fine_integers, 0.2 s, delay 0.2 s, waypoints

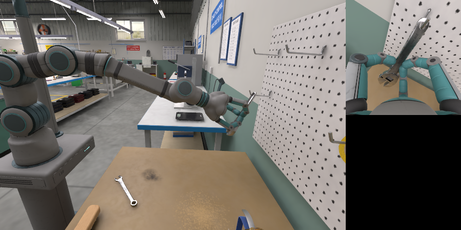R 885 77 235, 91 14 -40, 13 -99 -6, 12, tips 0 -31 160, 7 3 159, -7 4 159. Camera 636 -570 467, -6 94 -34, 100 7 1
88481,7730,23504,-25232,-1138,-16510,1178,0,-3116,16006,698,349,15918,-713,387,15890

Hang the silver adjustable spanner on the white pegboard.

90975,7899,23004,-23526,-1621,-18503,19,0,-2258,15539,-557,-272,14749,477,-280,14863
